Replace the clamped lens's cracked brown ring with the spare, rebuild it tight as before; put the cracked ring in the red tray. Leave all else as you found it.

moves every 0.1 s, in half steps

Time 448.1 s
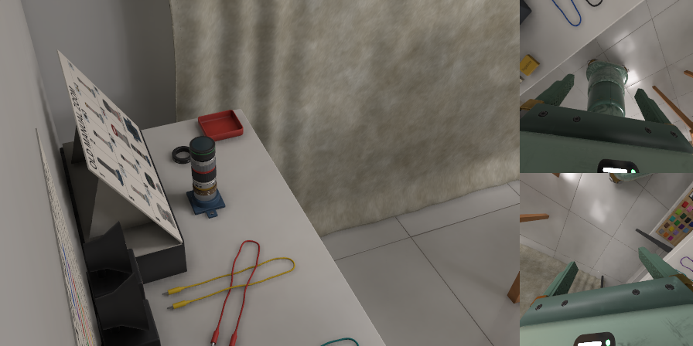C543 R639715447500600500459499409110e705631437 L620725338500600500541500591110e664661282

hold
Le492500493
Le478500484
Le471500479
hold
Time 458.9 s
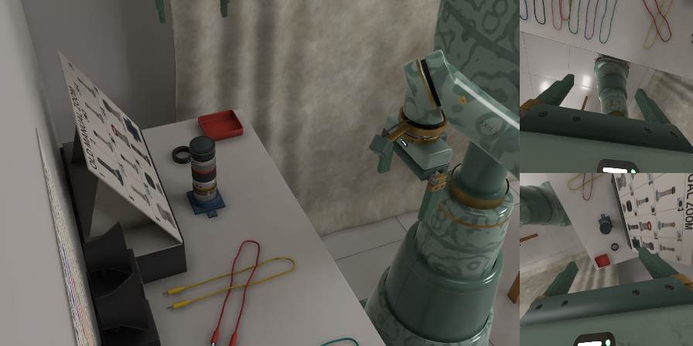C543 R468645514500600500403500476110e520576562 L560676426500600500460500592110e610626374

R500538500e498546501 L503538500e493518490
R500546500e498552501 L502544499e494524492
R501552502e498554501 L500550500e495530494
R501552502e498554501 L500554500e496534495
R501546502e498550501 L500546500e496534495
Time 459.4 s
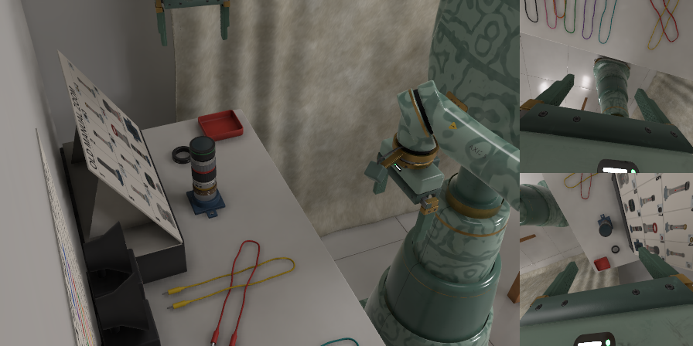C543 R467658514500600500403500476110e520590562 L560689426500600500460500592110e608633372

R503544500e498550501 L500544500e496534495
R502540499e498546501 L503540500e496532495
R500540500e498546501 L503540500e496532495
R500538500e498544501 L500538500e495532496
R503542500e498546501 L501542502e495536496
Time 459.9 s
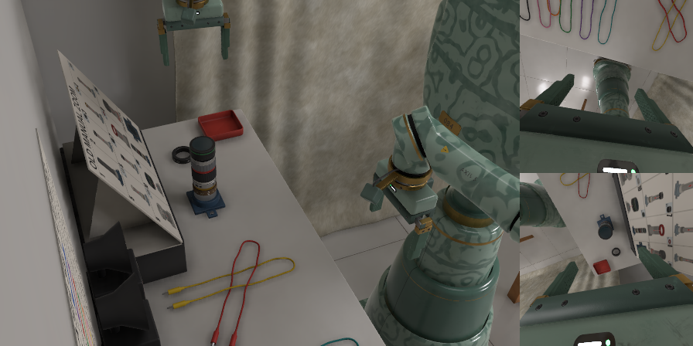C543 R467669514500600500403500476110e520602563 L560700426500600500460500592110e607642371

R502540499e498544501 L500540500e495536496
R500542500e497546500 L500542500e495536496
R500542500e497546500 L500542500e495536496
R501544502e497546502 L500544500e495536496
R501542502e497546502 L500542500e495536496
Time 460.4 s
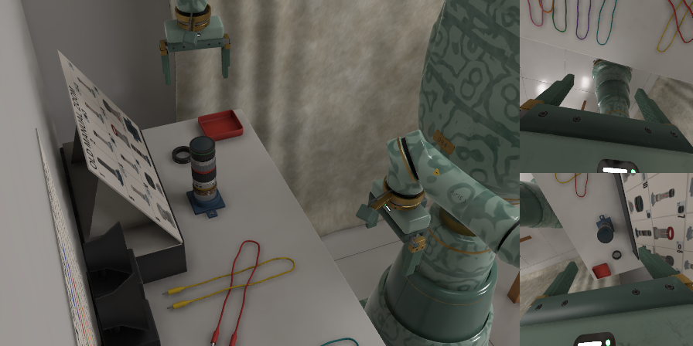C543 R467680513500600500403500476110e519614564 L560711426500600501460500592110e606652370

R501540502e497544502 L502540499e495534496
R502538499e496542501 L503538500e495534496
R502538499e496542501 L501538502e494534495
R500540500e496544501 L500540500e494536495
R501542502e497546502 L502542499e494538495
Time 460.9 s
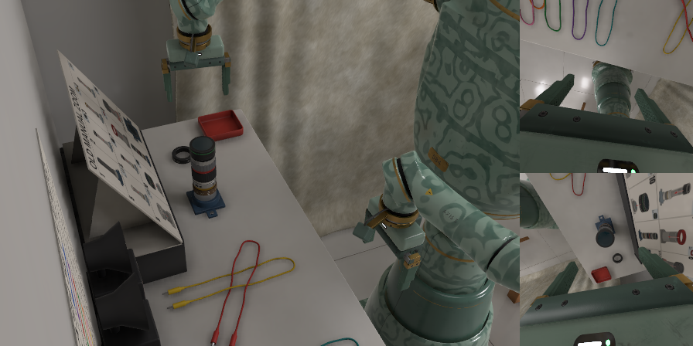C543 R467692513500600500403500476110e518626565 L560723426500600500460500592110e604661369

R501546502e495548504 L500546500e494540495
R500544500e494548502 L501544502e492538496
R500540500e494546502 L501540502e492536496
R502540499e495544504 L502540499e494536495
R503540500e495544504 L500540500e492536493
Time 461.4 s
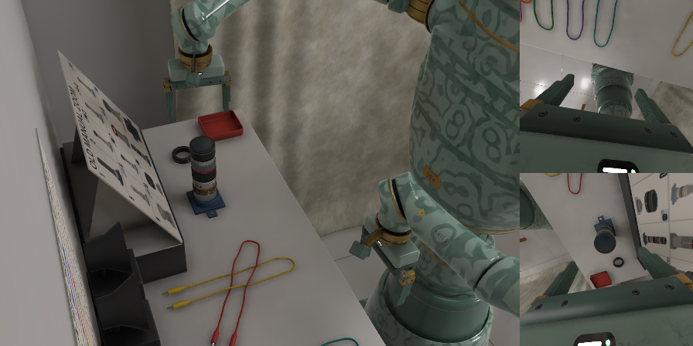C543 R467703513500600500403500476110e517638566 L560734426500600500460500592110e602671367

R501540502e495546504 L500540500e491536494
R501540502e495546504 L501540502e491534494
R501540502e494544502 L501540502e491532494
R500534500e495540504 L500534500e490528493
R502528499e495538504 L502528499e488526491
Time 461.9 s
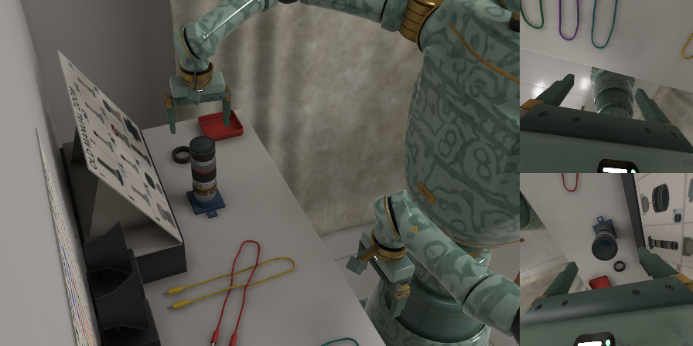C543 R467713514500600500403500476110e516650567 L560744426500600500460500592110e600680366

R503518500e495530504 L502520499e490518493
R501508502e497516502 L501510502e492504496
hold
L501500502
hold
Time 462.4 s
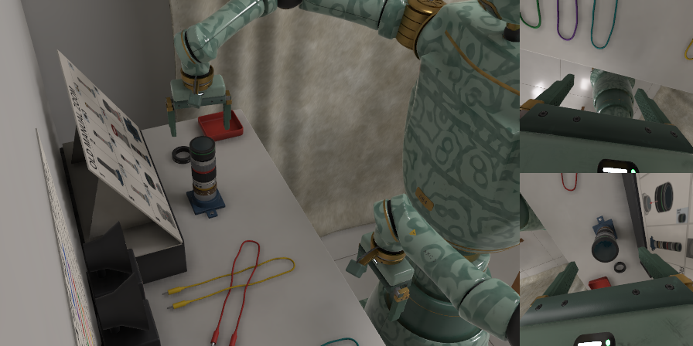C543 R468715514500600500403500476110e515653568 L560746426500600500460500592110e598681365

hold
hold
R503508500500500500470
R504520502
R505534504
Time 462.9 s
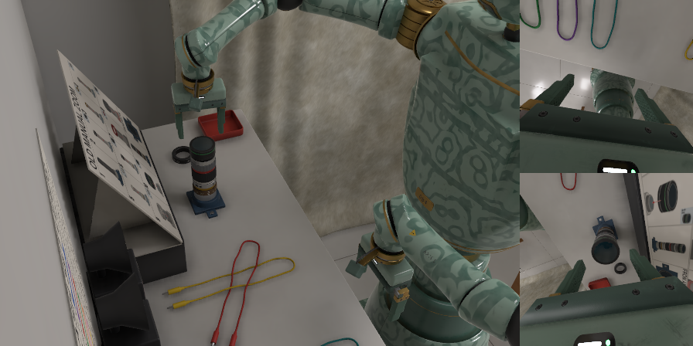C543 R468718514500600500403500476080e515654568 L560746426500600500460500592110e598681365

R504544505499502498500
R502548503
R501544502500500500500
R501532502
R503520500
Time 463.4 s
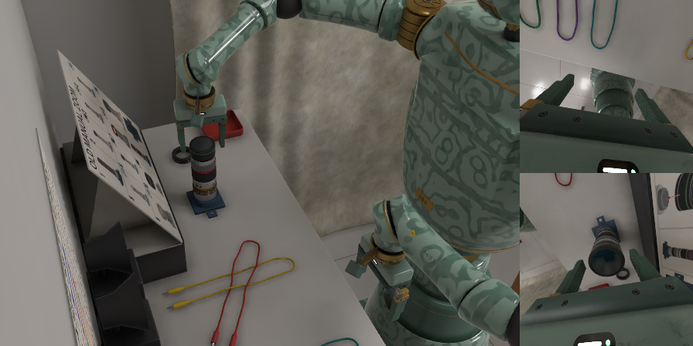C543 R468729514500600500403500476080e515660568 L560746426500600500460500592110e598682365

hold
R500502500
R500500500
R502500499500500500460
R502498499500500500460
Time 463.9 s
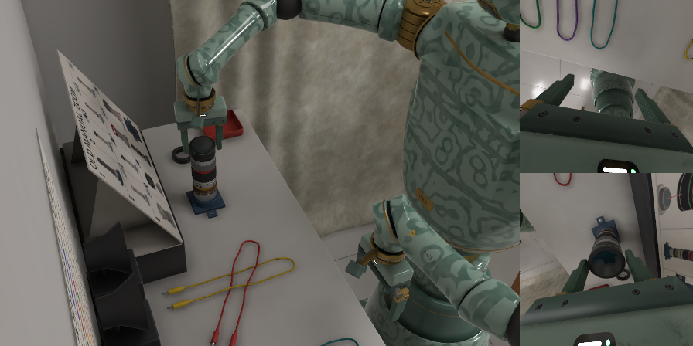C543 R468729514500600500403500476058e515660568 L560746426500600500460500592110e598682365

R500498500500500500460
R501498502500500500490
R501498502500500500490
R501498502500500500490
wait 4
R503498500500482500500
R503498500500460500500
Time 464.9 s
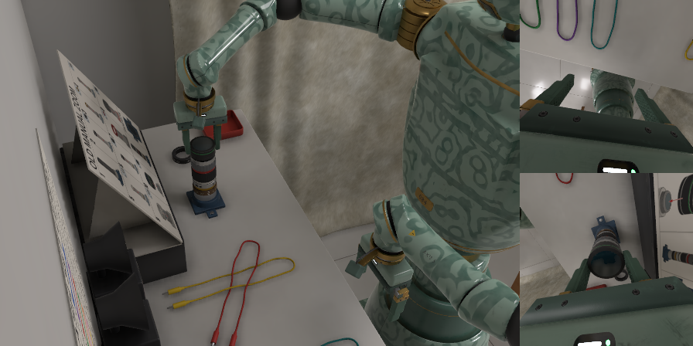C543 R468729514500600500405500469058e515660568 L560746426501600500460500592110e598682365

R501498502500428500500
R501498502502400499500
R501498502502388499500
R501498502500386500500
R501498502500388500500
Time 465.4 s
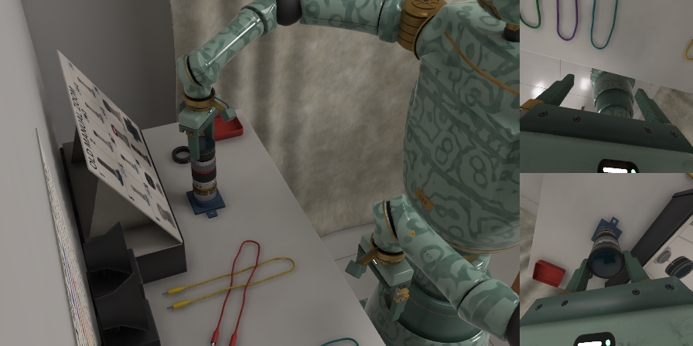C543 R468729514500600500458500409058e515664569 L560746426501600500460500592110e598682365

R501498502502388499500
R501498502502388499500
R501498502501388502500
R501498502501388502500
R502498503502388499500
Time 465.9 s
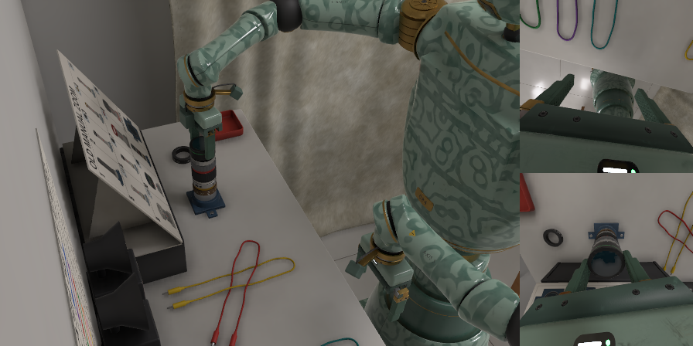C543 R468729514500600500564500423058e516668569 L560746426501600501460500592110e598682365

R502498503503388500500
R501498502501388502500
R501498502501388502500
R501498502501390502500e500506500
R501498502501390502500
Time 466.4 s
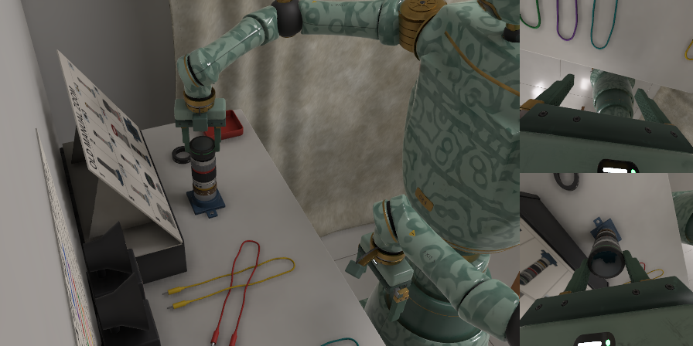C543 R468729514500600500599500515058e516671569 L560746426501600500460500592110e598682365

R501498502501388502500
R501498502501388502500
R501498502501388502500
R501498502500388500500
R501498502500386500500
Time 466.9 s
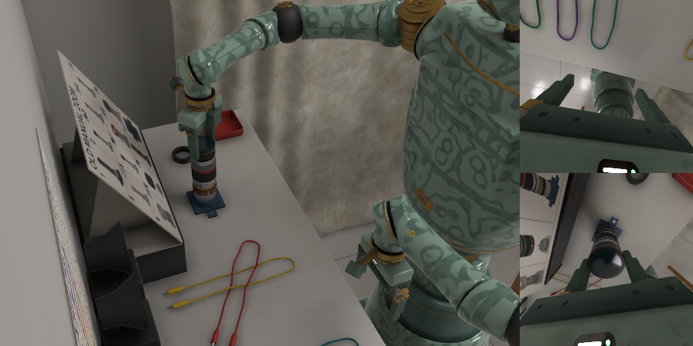C543 R468729514500600500537500593058e517675568 L560746426500600500460500592110e598682365

R501498502500388500500
R501498502500390500500
R501498502500388500500
R501498502500388500500
R501498502500388500500
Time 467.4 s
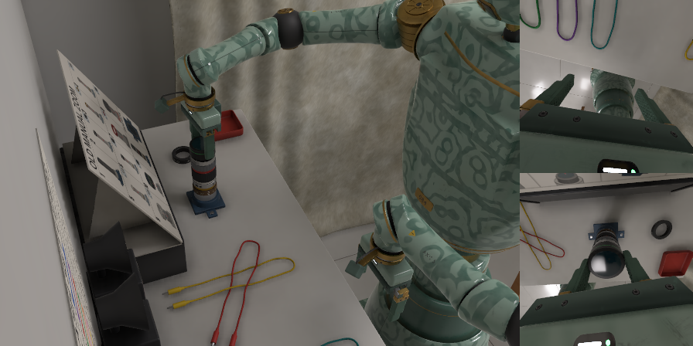C543 R468729514500600500441500580058e517679568 L560746426501600500460500592110e598682365

R501498502500394500500
R501498502500432500500
hold
R501498502500496500500
hold
hold
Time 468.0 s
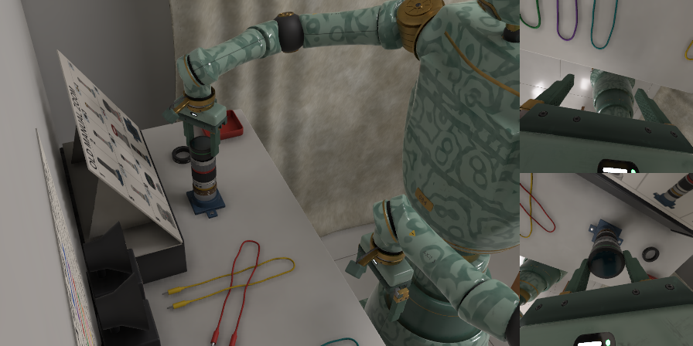C543 R468729514500600500414500550058e518681567 L560746426500600500460500592110e598682365

R501498502500518500515
R501498502500542500500
R500498500500572500500
R502500499500596500500
R502500499500610500500
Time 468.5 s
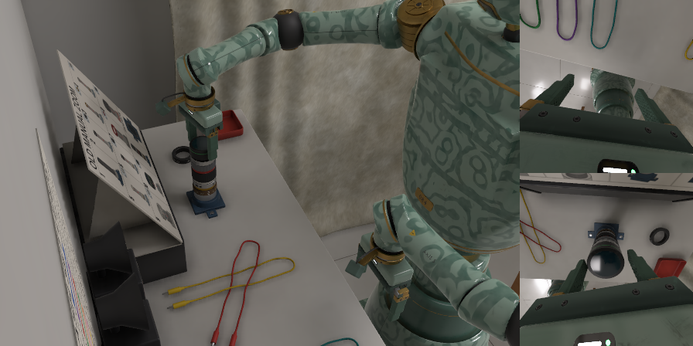C543 R468729514500600500447500585073e517679567 L560746426500600500460500592110e598682365

R503500500500614500500
R500498500500612500500
R500498500500612500500
R500498500500612500500
R500498500501612502500
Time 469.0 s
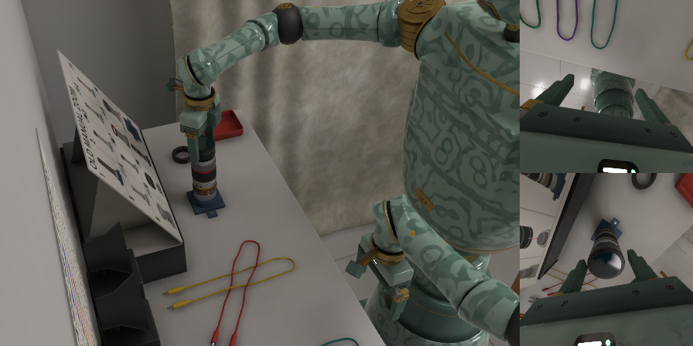C543 R468729514500600500546500589073e517675568 L560746426501600500460500592110e598682365

R503498500501612502500
R502498499498612501500e498480504
R500500500498612501500
R501498502500612500500
R501498502500612500500
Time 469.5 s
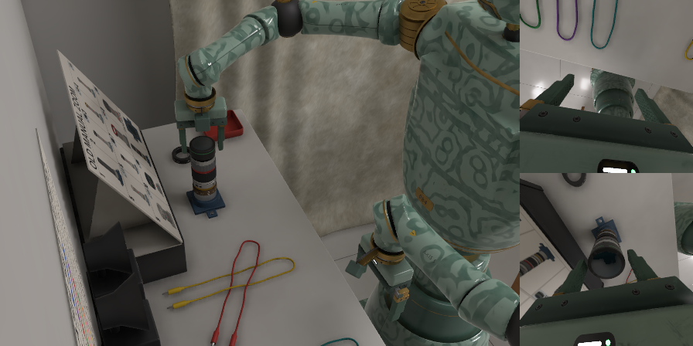C543 R468729514499600500599501517073e516671569 L560746426500600500460500592110e598682365

R500498500500612500500
R502498499500610500500
R502500499499612498500
R500500500498612501500
R501500502498612501500
